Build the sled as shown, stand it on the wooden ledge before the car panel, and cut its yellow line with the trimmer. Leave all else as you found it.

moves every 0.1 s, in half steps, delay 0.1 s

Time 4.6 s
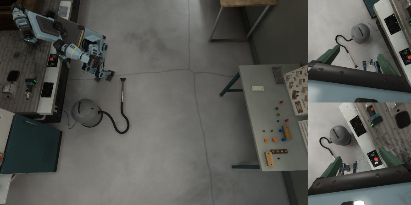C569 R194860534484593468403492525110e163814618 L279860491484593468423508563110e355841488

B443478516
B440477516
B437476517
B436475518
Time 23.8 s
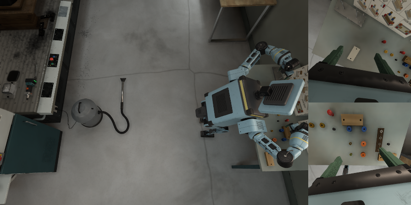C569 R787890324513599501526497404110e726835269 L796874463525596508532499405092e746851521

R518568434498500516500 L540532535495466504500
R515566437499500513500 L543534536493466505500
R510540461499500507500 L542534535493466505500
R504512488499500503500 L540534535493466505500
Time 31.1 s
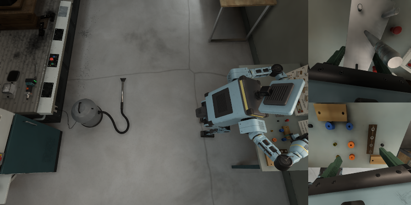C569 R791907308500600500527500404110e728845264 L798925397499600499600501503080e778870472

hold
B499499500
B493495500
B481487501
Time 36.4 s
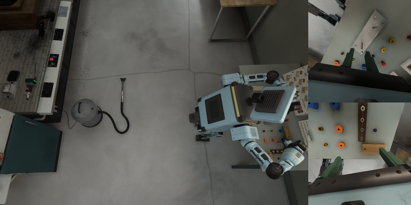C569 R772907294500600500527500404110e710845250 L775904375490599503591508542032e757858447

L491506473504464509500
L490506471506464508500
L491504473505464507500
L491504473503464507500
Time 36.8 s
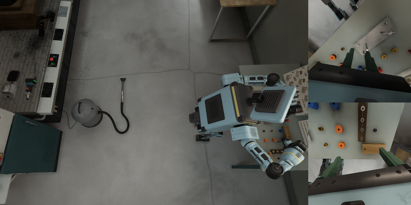C569 R772907294500600500527500404110e710845250 L773905369483598503575511565032e757859440

L489506474503464507500
L491506473504464509500
L491504473504464509500
L491504473503464507500
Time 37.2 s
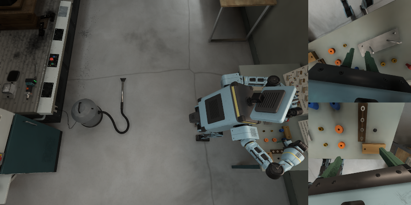C569 R772907294500600500527500404110e710845250 L771906363476597501553513584032e757860435

L492506475503464507500
L492506475503464507500e498498484
L492506475503464507500
L493508477503464507500
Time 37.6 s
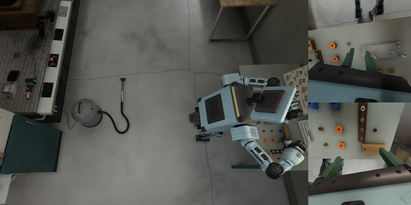C569 R772907294500600500527500404110e710845250 L769907358471596496527512596032e756860431

L493510477504464509500
L495510478504464509500
L495510478503464507500
L494510479505464507500
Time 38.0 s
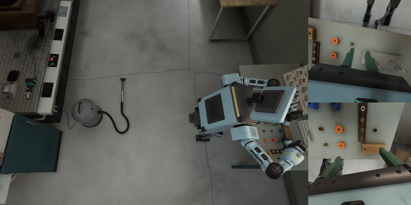C569 R772907294500600500527500404110e710846250 L767909353466594491499510600032e756862429

L492512481506464508500
L494512481504464509500
L497512482503464507500
L495514483503464507500
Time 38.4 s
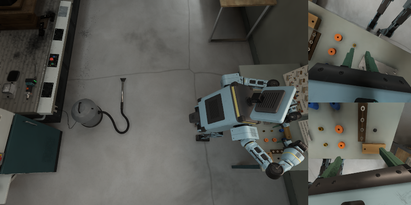C569 R772907294500600500527500404110e710846250 L766911348464592485471505596032e756863428

L494522481503470507500
L494536474502478504500
L493552473501488502500
L495566476
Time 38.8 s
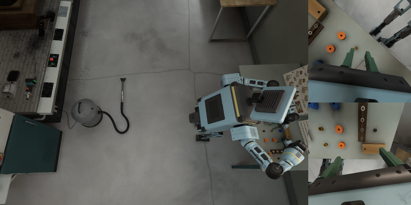C569 R772907294500600500527500404110e710846250 L765917343464591479450500586032e756866427

L496574484
L499576492
L499560498
L500528500
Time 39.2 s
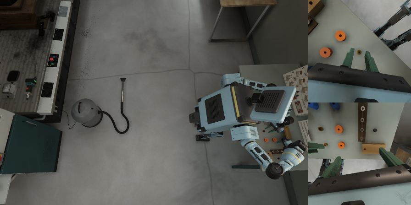C569 R772907294500600500527500404110e710846250 L764932340464591478448500586032e756874423

hold
L500500500
hold
L498512501
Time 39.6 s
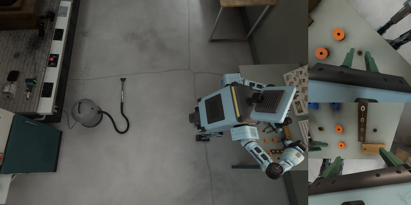C569 R772907294500600500527500404110e710846250 L764936340464591478448500586032e756876423

L495534504
L494542507
L498532505
L501520502
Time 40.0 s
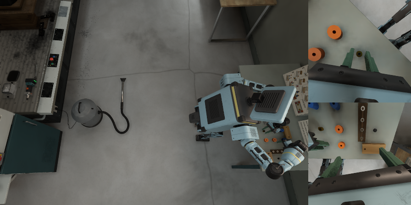C569 R772907294500600500527500404110e710846250 L763943340464591478448500586032e756879424

hold
hold
L499500498500500500468
hold
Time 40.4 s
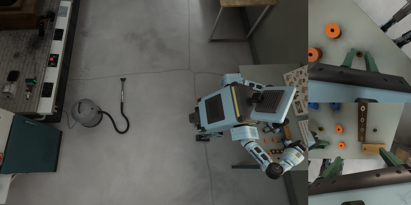C569 R772907294500600500527500404110e710846250 L763944340464591478448500586032e756881424

L500500500
hold
L500496500
L500474500
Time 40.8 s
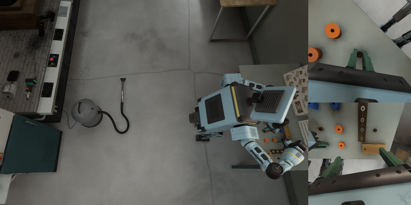C569 R772907294500600500527500404110e710846250 L763944340464591478448500586016e756881424

L501450502
L509430511
L521424524
L539440542
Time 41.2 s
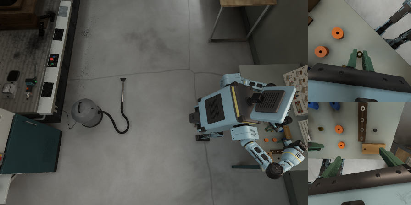C569 R772907294500600500527500404110e710846250 L764932342464591478448500586016e757875425

L555464560
L563482569
L562492572
L556504563
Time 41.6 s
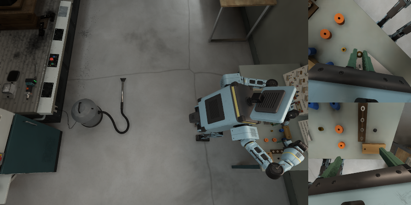C569 R772907294500600500527500404110e710846250 L777925355464591478448500586016e758871433

L547514552
L527512530
L509506511
hold
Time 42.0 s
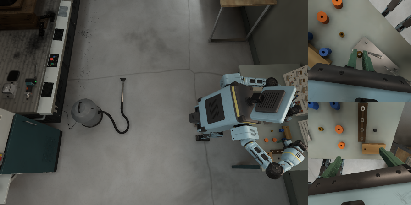C569 R772907294500600500527500404110e710846250 L785927364464590478448500586016e759873438

hold
L497508497
L494516496
L494516496
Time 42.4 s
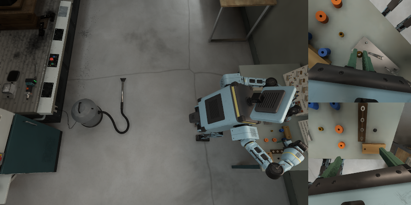C569 R772907294500600500527500404110e710846250 L784928364464591478448500586016e759873439

L497512499
L500510500
L500510500
L500520500
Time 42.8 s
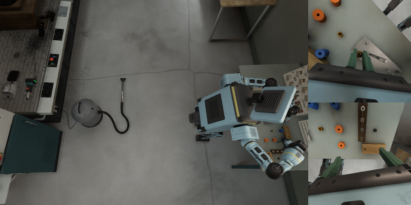C569 R772907294500600500527500404110e710846250 L784931364464591478448500586016e759875439

L498534501
L497540499
L497538499
L497528499
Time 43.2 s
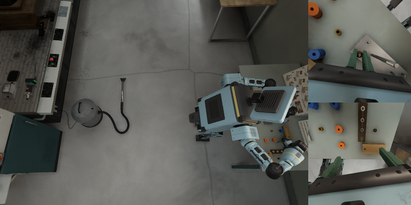C569 R772907294500600500527500404110e710846250 L784938364464591478448500586016e759878439

L497518499
L497508499
hold
hold
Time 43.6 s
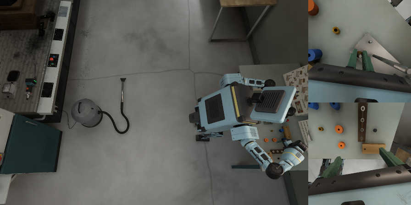C569 R772907294500600500527500404110e710846250 L784941364464591478448500586016e759880438

L497500499500500500511
hold
hold
hold
L500486500
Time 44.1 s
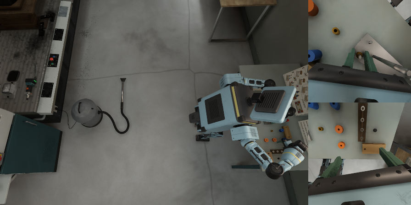C569 R772907294500600500527500404110e710846250 L784942364464591478448500586027e759880438

L500460500
L500442500
L500440500e500462500
L501452491502494499500e498466494
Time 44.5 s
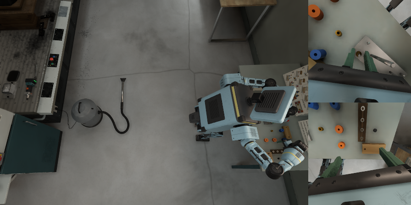C569 R772907294500600500527500404110e710846250 L784934364464591478448500586027e759876439

L500472474504484498500e496474484
L501488471503482497500e498494486
L501496487e502510495
Le503520501
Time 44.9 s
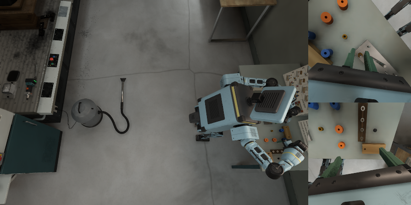C569 R772907294500600500527500404110e710846250 L784927360468592477441500581027e759871437

L500502496502496499505
L501506476503486497500e498508486
L500512459506476493500
L500512452508470493500
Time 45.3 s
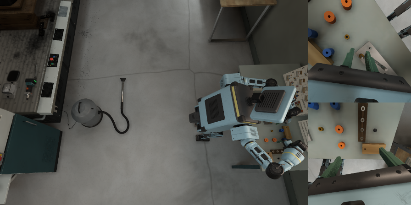C569 R772907294500600500527500404110e710846250 L784927357470592476436499577032e759874435

L501512454508468493500
L502514456506468493500
L502516456506470493500
L502526462506476493500
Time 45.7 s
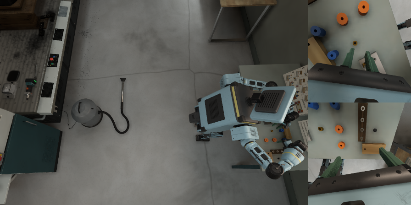C569 R772907294500600500527500404110e710846250 L784930347481595476420499560032e757873428

L499532472504482494500
L499522487501490497500
L501508497
hold
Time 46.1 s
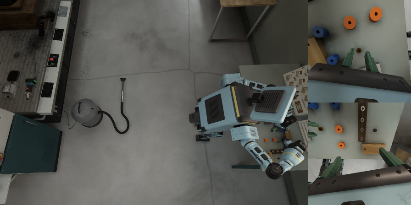C569 R772907294500600500527500404110e710846250 L783936341487597477412500548032e756875422

hold
L497524499
L497546499
L497544499
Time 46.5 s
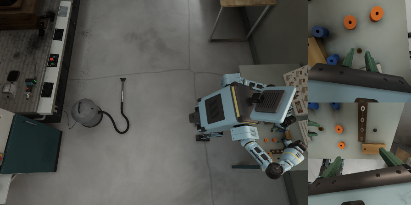C569 R772907294500600500527500404110e710846250 L784938341487596477412500548032e756876422

L500528500
L500514500
hold
hold
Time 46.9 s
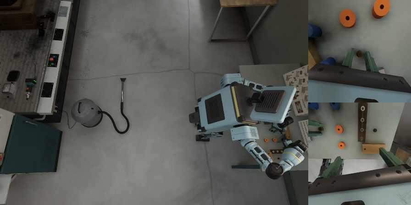C569 R772907294500600500527500404110e710846250 L783945341487596477412500548032e756880422

L500500500502500499468
hold
L500500500500500500500
L500500500
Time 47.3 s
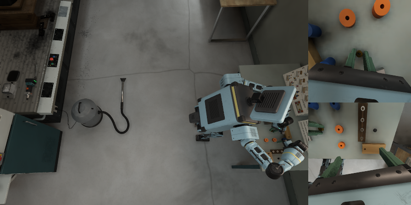C569 R772907294500600500527500404110e710846250 L783945341488597478412500548017e756880421

L500496500
L500476500
L500450500
L500424500
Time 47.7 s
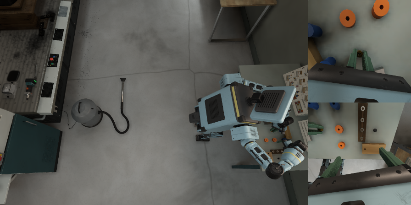C569 R772907294500600500527500404110e710846250 L783943341488597477412500548016e756878422

L500408504
L500404515
L499408529
L498420548
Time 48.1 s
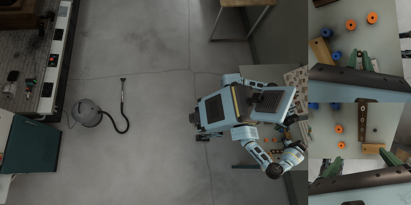C569 R772907294500600500527500404110e710846250 L783924342488597477412500548016e756868424

L499432567499500503500
L500452584
L499470593
L499482598501500502500
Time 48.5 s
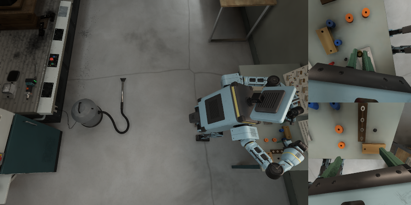C569 R772907294500600500527500404110e710846250 L783909356488596477412500548016e757859439

L499486598
L499488598
L500490600501500502500
L497498598
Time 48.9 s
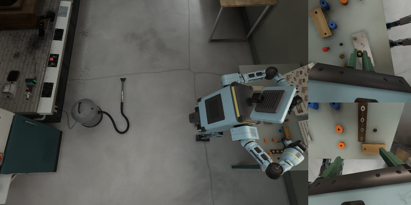C569 R772907294500600500527500404110e710846250 L784906378488596477412500548016e756858460

L498510596
L500530584
L500546569501500502500
L500558548
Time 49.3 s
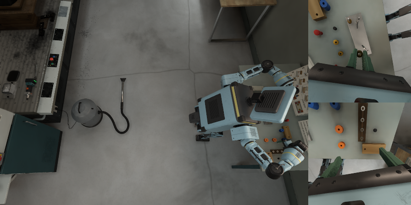C569 R772907294500600500527500404110e710846250 L784908399487596477412500548016e751860478

L499566529
L500572515e497526514
L499566507
L499540503
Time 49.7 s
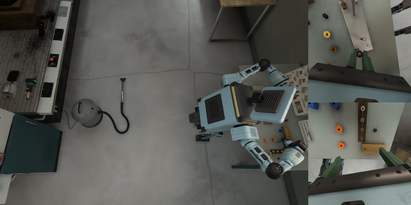C569 R772907294500600500527500404110e710846250 L784922406486596477412499548016e750867484

L500514500
hold
hold
L502508499
L501516497502500499500
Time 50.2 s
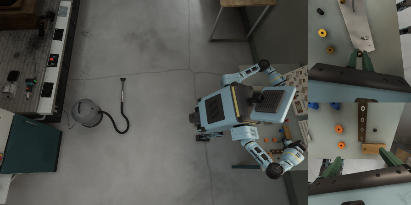C569 R772907294500600500527500404110e710845250 L783927407487596477412499548016e750869485

L499516498
L500512500
L500510500
L500512500
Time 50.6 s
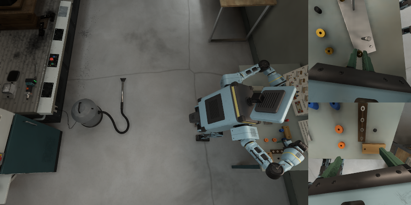C569 R772907294500600500527500404110e710845250 L784931406487597478412499548016e750870484

L500522500
L498534501
L499540498
L499538498
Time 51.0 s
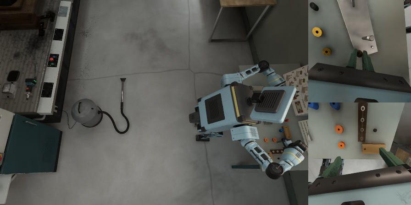C569 R772907294500600500527500404110e710845250 L784935406487597478412499547016e750873484

L497528499
L497516499
L497508499
hold
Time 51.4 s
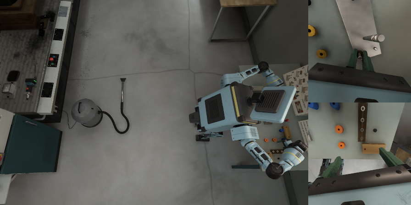C569 R772907294500600500527500404110e710845250 L784942406487597478412499547016e751876484

hold
R500482500 L499500498500500500511
R502470504500498500500 L499496498
R509486518502488495500 L498474501
